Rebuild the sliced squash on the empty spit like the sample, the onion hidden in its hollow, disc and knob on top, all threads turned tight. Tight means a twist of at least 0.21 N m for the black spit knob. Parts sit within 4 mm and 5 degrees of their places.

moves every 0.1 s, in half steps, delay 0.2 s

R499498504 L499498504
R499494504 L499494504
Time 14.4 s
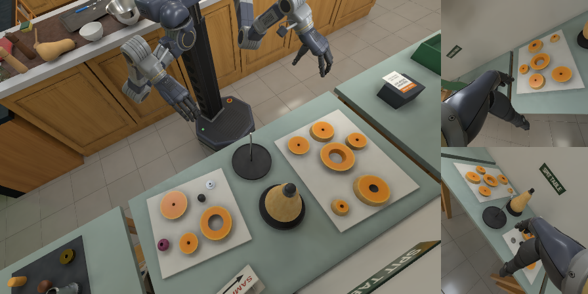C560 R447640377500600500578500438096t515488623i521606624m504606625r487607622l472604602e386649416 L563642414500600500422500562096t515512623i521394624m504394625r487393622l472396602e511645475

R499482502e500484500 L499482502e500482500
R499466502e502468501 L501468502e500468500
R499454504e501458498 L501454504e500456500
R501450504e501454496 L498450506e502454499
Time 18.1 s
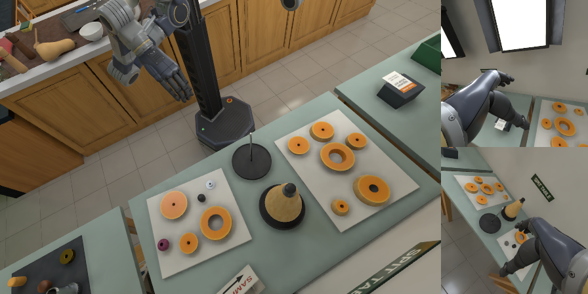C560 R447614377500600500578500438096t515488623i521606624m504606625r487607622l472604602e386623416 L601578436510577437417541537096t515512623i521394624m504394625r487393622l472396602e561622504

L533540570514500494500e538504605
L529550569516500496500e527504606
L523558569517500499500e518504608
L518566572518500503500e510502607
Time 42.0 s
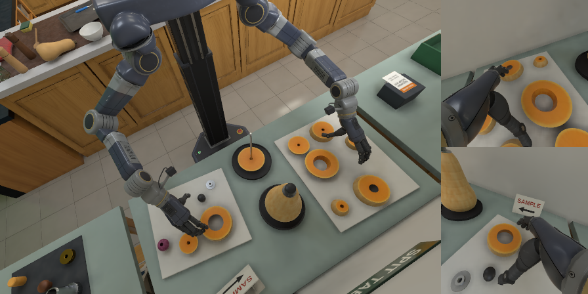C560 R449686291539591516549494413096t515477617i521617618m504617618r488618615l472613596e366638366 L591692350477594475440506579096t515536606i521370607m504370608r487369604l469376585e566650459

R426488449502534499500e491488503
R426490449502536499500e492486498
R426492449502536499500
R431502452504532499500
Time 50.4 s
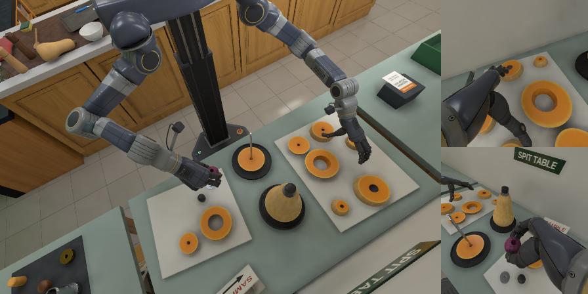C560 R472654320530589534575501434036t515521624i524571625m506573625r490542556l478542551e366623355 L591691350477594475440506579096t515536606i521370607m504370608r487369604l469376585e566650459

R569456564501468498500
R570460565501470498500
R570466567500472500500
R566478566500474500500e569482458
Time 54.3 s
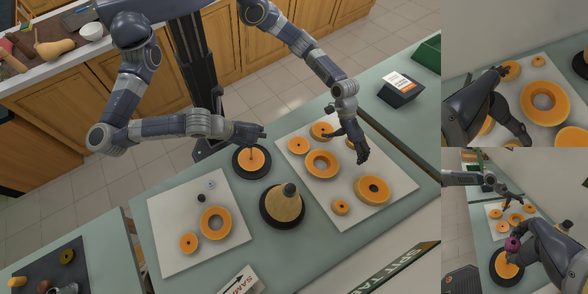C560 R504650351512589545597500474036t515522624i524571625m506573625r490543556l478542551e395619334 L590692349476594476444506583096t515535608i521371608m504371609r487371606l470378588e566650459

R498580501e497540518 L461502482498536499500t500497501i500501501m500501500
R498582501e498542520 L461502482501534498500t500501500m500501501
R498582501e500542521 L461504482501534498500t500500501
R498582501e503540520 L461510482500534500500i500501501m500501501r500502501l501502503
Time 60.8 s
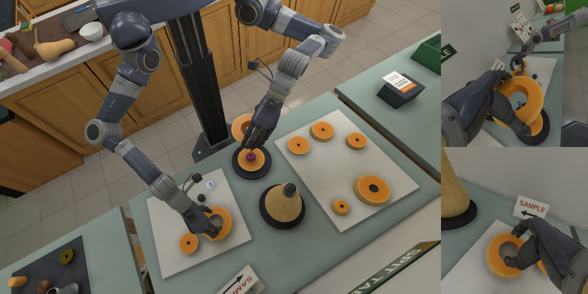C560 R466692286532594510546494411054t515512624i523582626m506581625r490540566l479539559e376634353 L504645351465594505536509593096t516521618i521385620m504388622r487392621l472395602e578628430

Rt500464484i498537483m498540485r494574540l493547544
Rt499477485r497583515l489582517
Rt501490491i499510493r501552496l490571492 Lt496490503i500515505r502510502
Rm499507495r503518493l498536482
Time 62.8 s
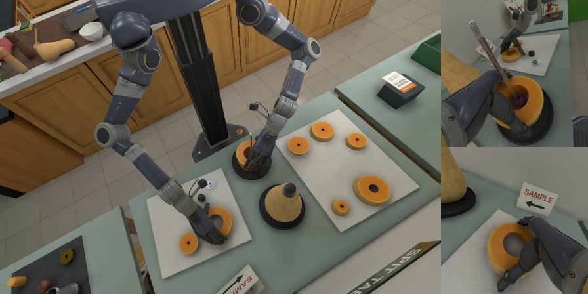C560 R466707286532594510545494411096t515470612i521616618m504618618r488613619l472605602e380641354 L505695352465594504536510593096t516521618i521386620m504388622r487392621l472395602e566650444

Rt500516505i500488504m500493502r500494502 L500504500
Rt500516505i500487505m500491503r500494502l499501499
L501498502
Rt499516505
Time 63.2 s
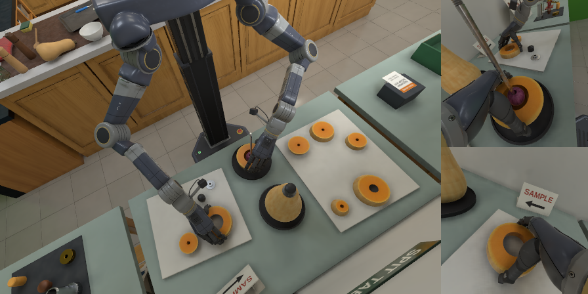C560 R466707286532594510545494411096t515479618i521614619m504616619r488612619l473606601e380641354 L505700352465594504536510593096t516521618i521386620m504388622r487392621l472395602e565651444

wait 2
L499496502
Rt498514504i500488504r500495502 L499492502
L498492499t497489503m500509502r503509502
hold
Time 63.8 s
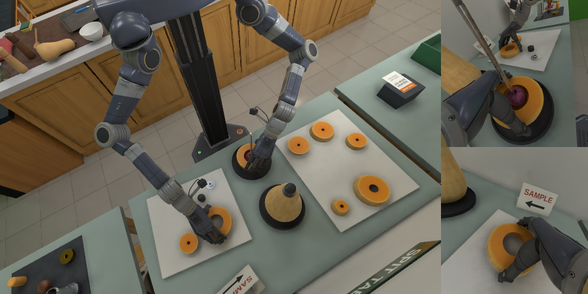C560 R466706286532594510545494411096t516480619i521613620m504615620r488611619l472604602e380641354 L505700352465594504536509593096t516521618i521386620m504388622r487392621l472395602e565651444

Rt497513503r500494502 L498502499
L500504500
L499502502
hold
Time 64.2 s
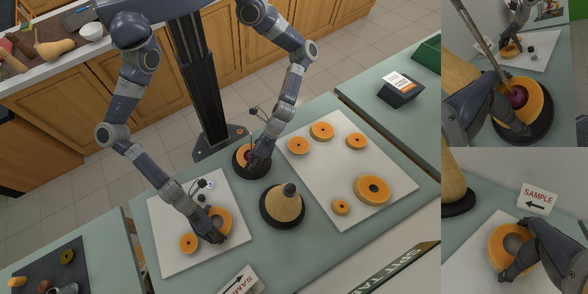C560 R466706286532594510545494411096t516480619i521613620m504615620r488610620l472604602e380641354 L504699351465594504536510593096t516521619i522386620m504388622r488392621l472395602e565651444

hold
hold
Rt496512503i500488504m500492502r500493502
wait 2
R499476502 L501500502t500494502i499508503m500505501r501505501
R503448505500498500500t496511503i500488504 Lt499500500i500500501m500500501r500500501
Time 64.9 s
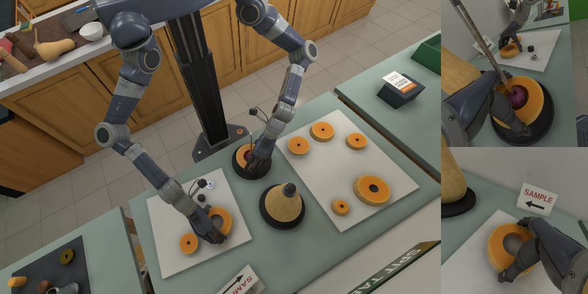C560 R466706286532594509545494411096t516480619i521612620m504614620r488610620l472604602e380641354 L504700351465594504536509593096t516521619i522386620m504388622r488392621l472395602e565651444

R508422515498492499500e481466488 Lt499502499i500499499m500498499r500498499l500499499
R516410530500486500500e480456484 Lt497502498i500498498m500498498r500498498l500496497
R524412545500478500500e484458485 Lt500503498i500496497m500497497r501497498
R533420556501472498500e490464485 Lt500505496i500494494m500492493r501492495l500491493
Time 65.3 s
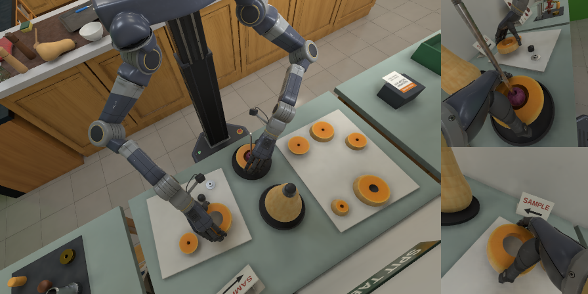C560 R467695288531594511549494413096t515479619i521612620m504614621r488610620l472604602e377637353 L505700351465594504536509593096t517524617i522383619m504385622r487390620l472396602e565651444

R536424561501470498500e494466484 L499500502t501508494i499492491m500493493r501486490l499487489
R536424561501468498500e499466481 L500494500t497506494i499495493m500493494r500490492
R536426561500468500500t499512503r500493502 L504472499i500498497m500497498r500493495
R536426561500470500500 L516450496t498499501i500500501r500498498
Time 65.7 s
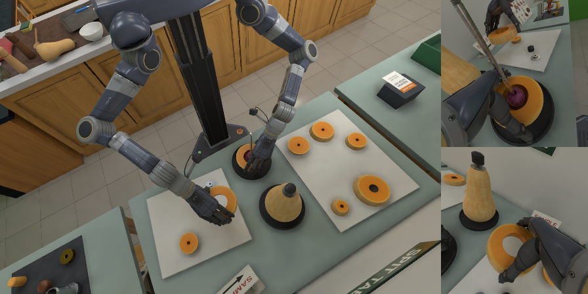C560 R474677300529594517565493425096t515479619i521612620m504614621r488610620l472605602e374628350 L504700351465594504536510593096t517531612i521377613m504378615r488379613l473388596e565651444

R536426563501470498500 L544446484t500498502
R536426563501468498500e516470475 L573452472t501499501i500499500l498494494
R536428561500468500500e521464471 L587456465i500500499l499496496
R538428561500470500500e530470469 L590458464500498500500
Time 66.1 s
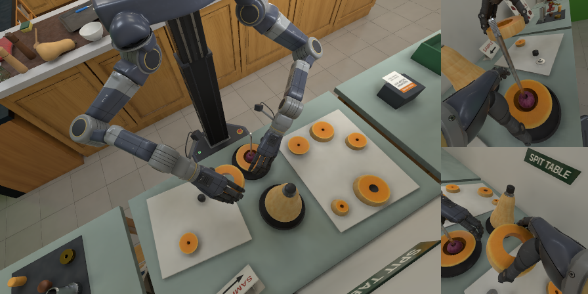C560 R482661314525594523581493442096t516480619i521612620m504614621r488609620l472605602e375622346 L511690348465594504536510593096t515531611i521376612m504375613r488375609l472385594e568648443

R540436568501472498500e534472470 L587454467500492500500l499497497
R542446575501474498500 L584446471500486500500
R545462580500480500500i500488504r500492502 L578436475500478500500i500500501e525460495
R546480583500484500500 L573428478500472500500e525458501
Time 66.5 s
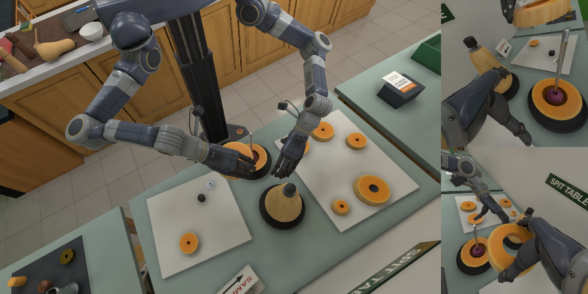C560 R490647328519594528592493462096t516480619i521612620m504614621r488609620l472605602e380615340 L531680340465594503532509594096t515532611i521376611m504375613r488375609l471381591e573641439

R543494580501488498500 L570424481500466500500e524458503
R539502572501492498500 L568422483500464500500e522456502
R528508554 L566420482500464500500e521452500
R517508534500498500500 L565422484500464500500
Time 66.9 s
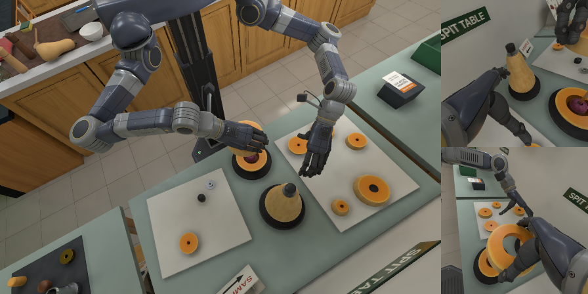C560 R500644345516594530596492473096t516480619i520612620m504614621r487609620l472605602e388611334 L548665335465593495510509599096t515532611i521376612m504375613r488375609l471379589e579632439

R507504519 L565426484500462500500
L566432482502462499500
L564450481502464499500
L564468481500464500500e507466490
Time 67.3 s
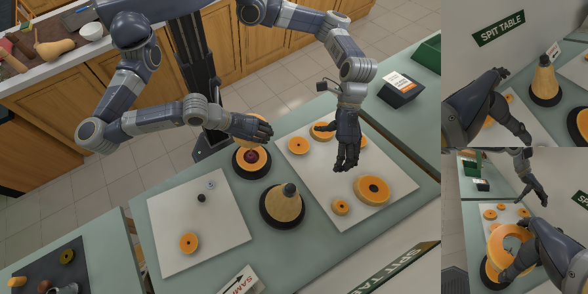C560 R504645352515594530596493474096t516480619i520612620m504614621r487609620l472605602e394610332 L563648330468593486481509598096t515532611i521376612m504375613r488375609l471379589e583622440

L566492482500464500500
L566512482501464498500
Rt496511503i501487504r501491503 L566534482501464498500
L566554482500464500500
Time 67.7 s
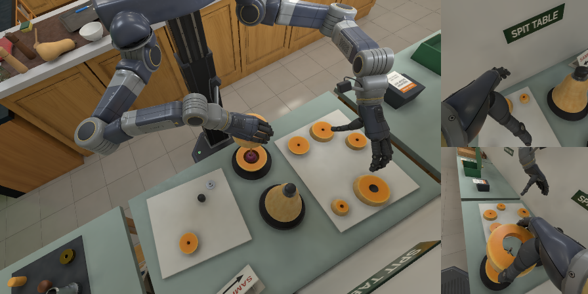C560 R504645352515594530596493474096t516480619i520612620m504614621r487609620l472606601e394611332 L578643325472594478455507589096t515532611i521376612m504375613r488375609l471379589e585614438

L563570483500464500500e491520481
Rr500494502 L561576483501464498500e489520474
L561578483501464498500e485524466
L561580483500464500500e480526461
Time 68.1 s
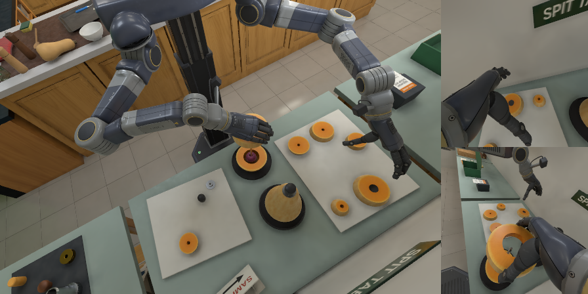C560 R504646352515594530596493474096t515479619i521611621m504613621r488609621l472606601e394611332 L593656320479594472432507573096t515532611i521376612m504375613r488375609l471379589e583617434

L561580483501464498500
L559582484501466498500
L550582488501472498500
L538576491501476498500
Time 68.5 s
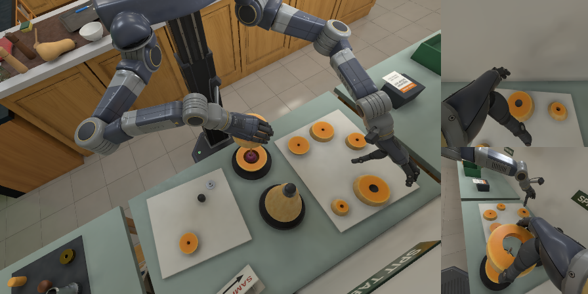C560 R504645352515594530596493474096t515479619i521611621m504613621r488609621l472606601e394611332 L608674316487594469415506553096t515532611i521376612m504375613r488375609l471379589e579622426

L523562494500484500500
L509544498
Rt498512503 L499524502501498498500
hold
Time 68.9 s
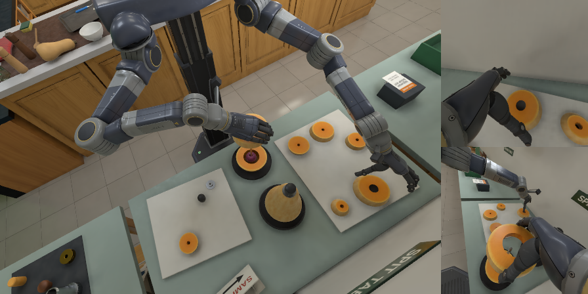C560 R504646352515594530596493474096t515479619i521611621m504613621r488609621l472606601e393611332 L616689313492594467408505539096t515532611i521376612m504375613r488375609l471379589e573627416

hold
hold
hold
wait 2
L495498503
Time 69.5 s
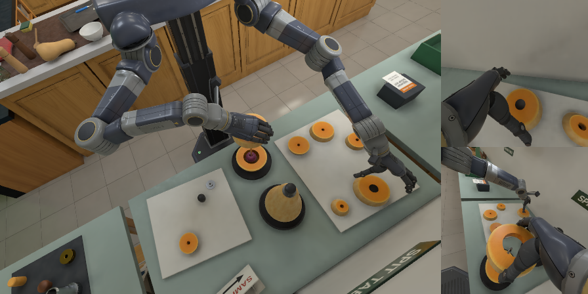C560 R504645352515594530596493474096t515479619i521611621m504613621r488609621l472606601e393611332 L616691313493594468408506539096t515532611i521376612m504375613r488375609l471379589e571628415

hold
hold
hold
R499526502 L498516501e491500487
R501556502501500498500 L498536499498500501500t500497503i500505504m500504504r500503503l501504504e483506480
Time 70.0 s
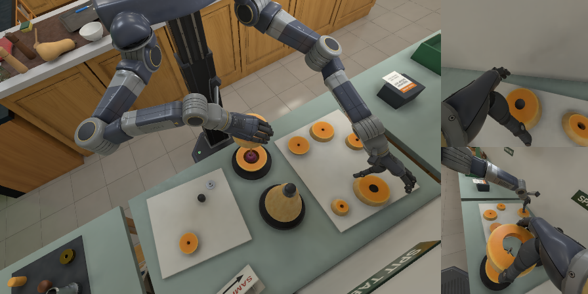C560 R504645352515594530596493474096t515479619i521611621m504613621r488609621l472606601e393611332 L615691313493594468408506539096t515532611i521376612m504375613r488375609l471379589e571628415

R499576502 L498548499t500495503i500506504m500505504r500504504l501505505
R498588501e495548515 L498550501t500496503i500507505m500506504r500505504l501505505
R498592501e497546516 L498540501t500497502i500506504m500506504r500506504l500505504
R499592504t499512503m500493502r500495501e501546517 L499530504i500505504m500506504r500506504l500505504
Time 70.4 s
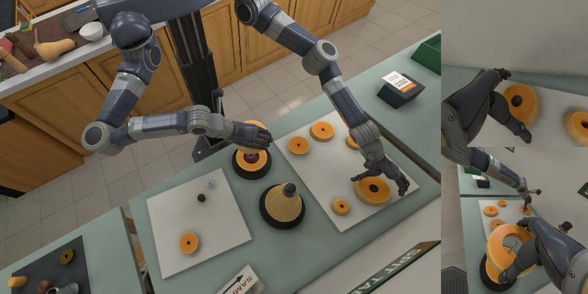C560 R504659352516594531596492474096t515479619i521611621m504613621r488609621l472606601e393617334 L615700313492594467408506539096t515528614i521381616m504379617r488378612l472383593e568630412

R499592504e503546518 L499514504t500498501i500506503m500505503r500505503l500505504
R498590501e503544518 Lt500497502i500507504m500506503r500505503l500505504
R498580501r500493502e505540518 Lt500495503i500506504m500505503r500505503l500505504
R498566501e506530514 Lt500495503i500505503m500505503r500504503l500504503
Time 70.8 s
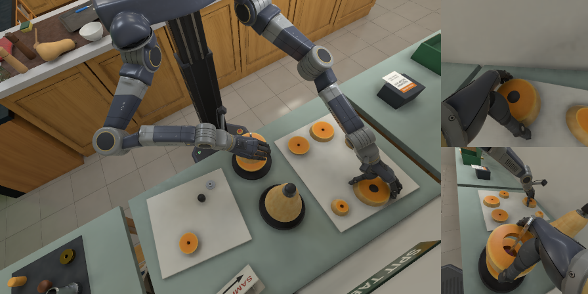C560 R504680352516594531596492475096t516479619i521611621m504613621r488609620l472606601e393628338 L615706313492594467408506539096t515525616i521388620m504386621r488385617l472390598e564632408

R498544501e506518508 Lt500495503i500507503m500500499r500504503l500506504
R499524502 Lt500496502i500503501m500499499r500505502
R499508502 Lm500501501r500508501
Lt500490503i500506502m500505502
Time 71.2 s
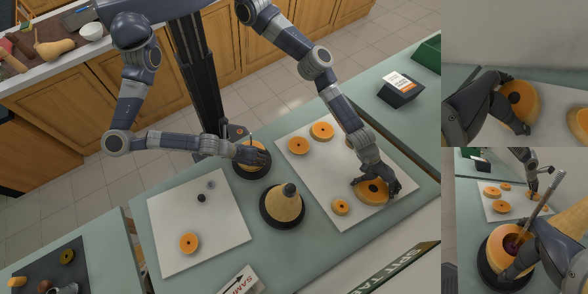C560 R504693352516594531596492474096t516479619i521611621m504613621r488609621l472606601e393635341 L616705313492594467408506539096t515520619i521393624m504390623r488390621l472396603e564632408

Lt500482504i499510503m500507502r500504501
Lt499476505i499513504m500507501r500506502
Lt499478504m500507501
Lt498480504i499514504
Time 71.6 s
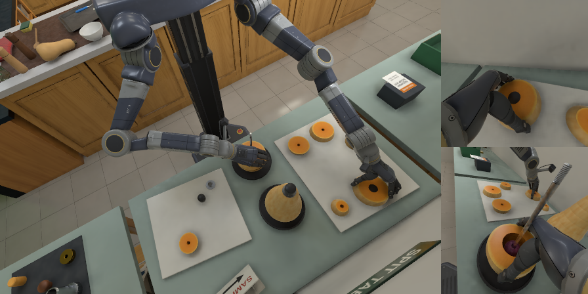C560 R504694352516594531596492474096t516479619i521611621m504613621r488609621l472606601e394635342 L615705313492594467408506539096t516516621i521394624m504391624r488394621l472398604e564632408

Lm500507501
Lt498481503
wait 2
R499500502t498507502i500494502m500496501r500497501l500501500 Lt498474504i500516504m500508501
Rt500501500i500500501m500500501r500500501 Lt498472504i500517504r500506501
Rt500498499i500501499m500501499r500501499l500501499 Lm501509501
Rt500497498i500502498m500502498r500502498l500503498
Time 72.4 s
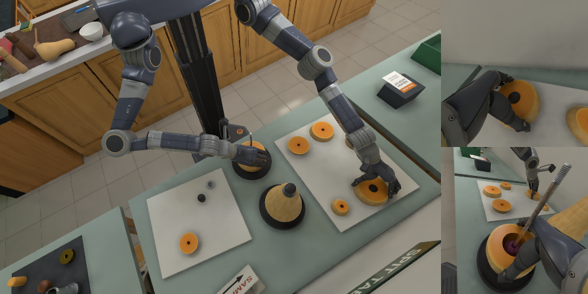C560 R504694352516594531596492474096t516479619i521611621m504614621r488609621l472606601e394635342 L615705313492594467408506539096t516515621i521396625m504393624r488395621l472398604e564632408

Rt500497498i500503497m500503497r500503498l500504497 L497498503
Rt500494495i500508494m500506495r500509494l500509493 L497496503
Rt498492494i500509494m500508494r500512491l499511490 L497492503t497472503m500508501r501507502
R498496499t498495495i500506496r500509493 L497486503
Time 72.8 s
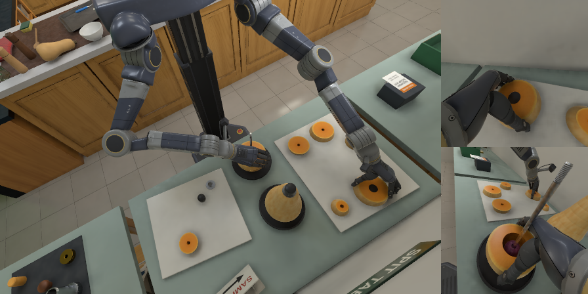C560 R504694352516594531596492474096t516475617i521615618m504617619r488612619l472609599e394635342 L615705313492594467408506539096t516515621i521396625m504393624r488395621l472398604e564632408

R496476493t499499499m500503498r500506496 L498480501
R491458481 L498474501
R486460450r500501499 L497470503t498475503i499518504m500510501r500507502
R479468423 L494466505
